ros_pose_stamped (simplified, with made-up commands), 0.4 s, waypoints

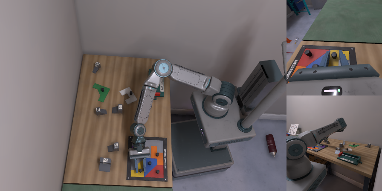R 581 297 30, 5 82 -57, 100 -6 0, 31. Base. Camera 767 687 1581, -16 -47 -87, -98 19 8
pose: {position: {x: 0.5807, y: 0.2970, z: 0.0296}, orientation: {x: -0.643, y: -0.610, z: -0.338, w: 0.318}}
gripper: {position: 0.0305}
base: {forward: 0.0000, left: 0.0000, turn_left: 0.000}

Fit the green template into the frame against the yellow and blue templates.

pose: {position: {x: 0.5905, y: 0.2456, z: 0.0779}, orientation: {x: -0.698, y: -0.545, z: -0.366, w: 0.286}}
gripper: {position: 0.0320}
